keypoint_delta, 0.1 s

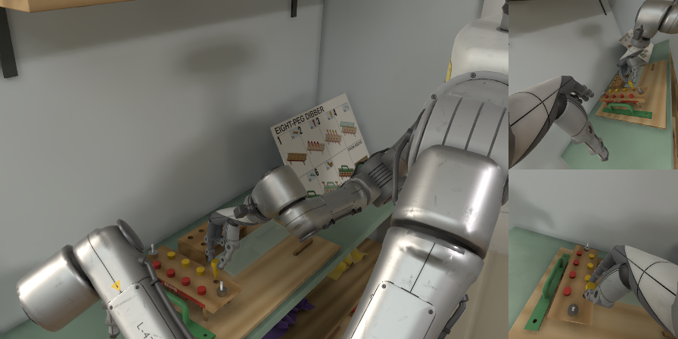R -68 639 875, -23 96 -19, -64 0 76, 6, tips 16 35 134, 17 65 135, 7 49 68, -12 47 60. L -205 540 643, 6 93 35, 12 34 -93, 104, tips 9 10 133, 25 -112 135, 7 -113 135, -11 -113 131. Camera 759, 1 44 90, 100 -2 0

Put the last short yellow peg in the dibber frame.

R501509500495500505503500496t501510497i501489497m500500500r500499500 L500500500
